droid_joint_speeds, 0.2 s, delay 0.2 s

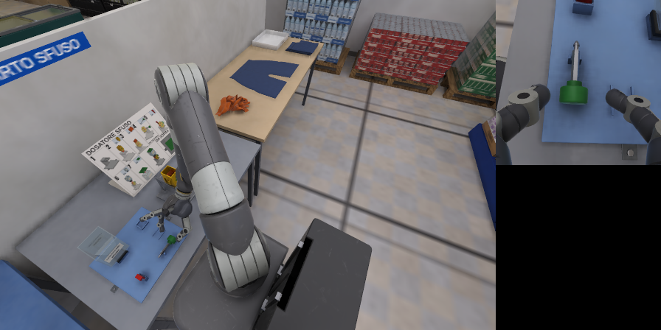R joints 36 48 9 126 38 46 -96, 413 6 69, 1 67 -74, 99 9 9, 61, tips 0 -43 176, 30 125 157, 0 41 178, -30 122 159. Torso joints 852. Camera -20 92 908, 32 -53 -79, -85 -52 0

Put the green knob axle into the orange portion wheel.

[0.00, 0.00, 0.00, -0.01, 0.00, 0.01, 0.00, 0.60, 0.000, 0.000, 0.000, 0.000, 0.000, 0.000, 0.000, 0.000, 0.000, 0.000, 0.000, 0.000, -0.001]
